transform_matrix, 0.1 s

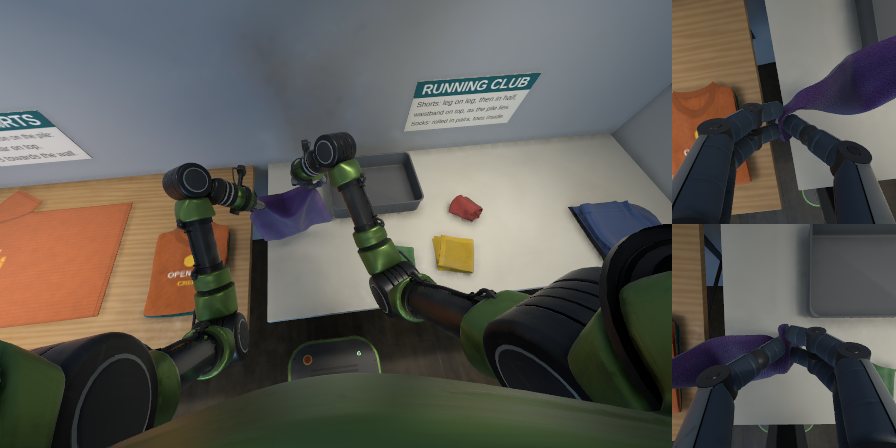R 608 17 1131, 38 0 -93, 9 -100 4, 1, tips 0 -7 142, 12 10 146, -12 11 146. L 547 198 1125, 41 0 -91, -25 -96 -11, 0, tips 0 8 143, 12 -9 145, -12 -9 145. Base. Camera 100 -6 1774, 48 -5 -88, -11 -99 0
right matrix: 0.922 0.088 0.378 0.608 0.094 -0.996 0.000 0.017 0.376 0.035 -0.926 1.131; gripper: 0.001; thumb: 0.000 -0.007 0.142; index: 0.012 0.010 0.146; middle: -0.012 0.011 0.146
left matrix: 0.878 -0.249 0.410 0.547 -0.274 -0.962 0.003 0.198 0.393 -0.115 -0.912 1.125; gripper: 0.000; thumb: 0.000 0.008 0.143; index: 0.012 -0.009 0.145; middle: -0.012 -0.009 0.145
base: 0.000 0.000 0.000

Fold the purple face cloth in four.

right matrix: 0.921 0.105 0.376 0.605 0.114 -0.993 -0.002 0.001 0.373 0.044 -0.927 1.124; gripper: 0.000; thumb: 0.000 0.000 0.139; index: 0.012 0.002 0.142; middle: -0.012 0.001 0.142
left matrix: 0.841 -0.319 0.437 0.558 -0.358 -0.934 0.005 0.190 0.407 -0.161 -0.899 1.120; thumb: 0.000 -0.001 0.139; index: 0.012 -0.002 0.142; middle: -0.012 -0.002 0.141
